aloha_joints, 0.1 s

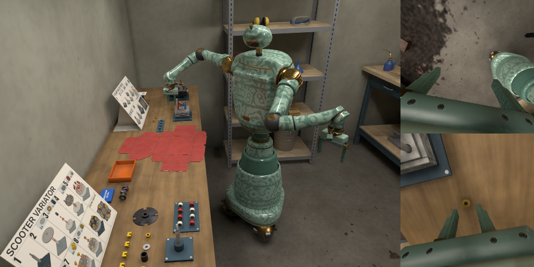R joints 29 99 -54 85 122 -69 -51, 307 -642 50, 2 0 -100, 82 -57 1, 38. L joints 69 14 95 120 64 132 0, 154 573 83, 0 0 -100, 0 -100 0, 110. Torso joints 349. Base. Camera 1354 1134 832, -53 -72 -46, -79 61 -4
[1.203, 0.243, 1.656, 2.087, 1.125, 2.300, 0.002, 1.00, 0.498, 1.730, -0.947, 1.487, 2.131, -1.199, -0.885, 0.35, 0.349, 0.000, 0.000, 0.000]

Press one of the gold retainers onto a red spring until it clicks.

[1.203, 0.242, 1.656, 2.088, 1.125, 2.300, 0.002, 1.00, 0.492, 1.713, -0.951, 1.480, 2.115, -1.185, -0.885, 0.31, 0.349, 0.000, 0.000, 0.000]
